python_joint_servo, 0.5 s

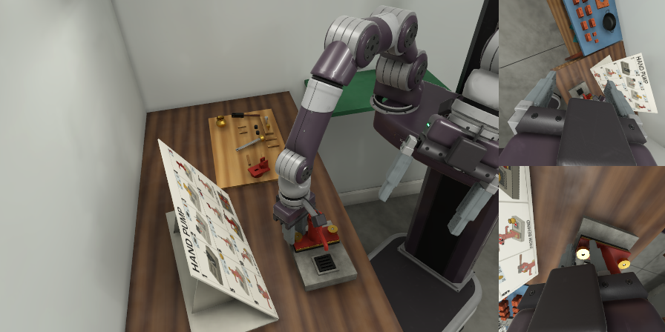R joints -7 37 30 79 0 34 93, 495 -138 66, 0 0 -100, -100 -5 0, 29. L joints -6 11 -6 104 0 41 36, 518 142 402, 50 -5 -86, 42 -86 30, 94. Torso joints 693. Base. Camera 909 292 815, -43 -62 -66, -77 63 -8
right.servo_j([-0.116, 0.638, 0.532, 1.370, 0.005, 0.600, 1.628])
right.gripper.move(0.029)
left.servo_j([-0.104, 0.185, -0.102, 1.807, -0.001, 0.717, 0.624])
left.gripper.move(0.094)
torso.move(0.693)
base.move(0.000, 0.000, 0.000)

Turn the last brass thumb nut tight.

right.servo_j([-0.122, 0.660, 0.518, 1.344, 0.002, 0.621, 0.914])
